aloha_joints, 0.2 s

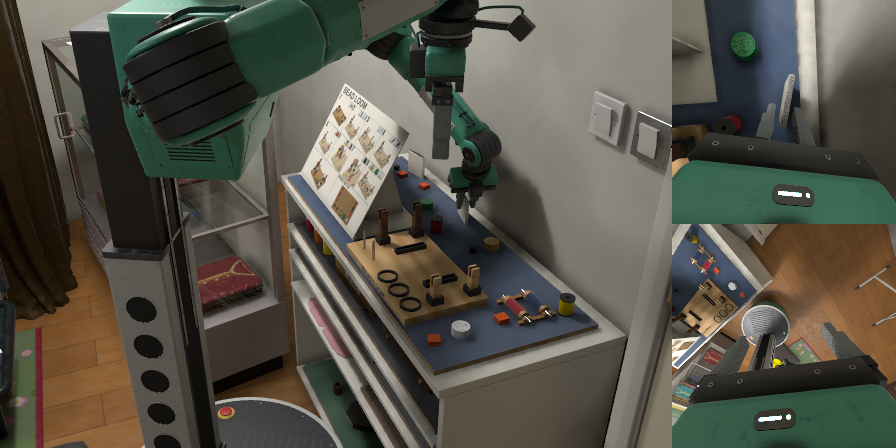R joints 132 61 -110 117 -65 97 -126, 467 -305 559, 0 0 -100, 0 -100 0, 110. L joints 69 50 -108 85 63 -76 153, 545 440 69, -11 40 -91, 96 27 0, 24. Torso joints 798. Base. Camera 460 -1191 911, -13 86 -49, 99 14 -2
[1.206, 0.864, -1.887, 1.480, 1.108, -1.335, 2.666, 0.22, 2.306, 1.061, -1.915, 2.034, -1.127, 1.694, -2.203, 1.00, 0.798, 0.000, 0.000, 0.000]

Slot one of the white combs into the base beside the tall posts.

[1.206, 0.863, -1.886, 1.479, 1.109, -1.336, 2.665, 0.00, 2.306, 1.061, -1.915, 2.033, -1.127, 1.694, -2.203, 1.00, 0.798, 0.000, 0.000, 0.000]
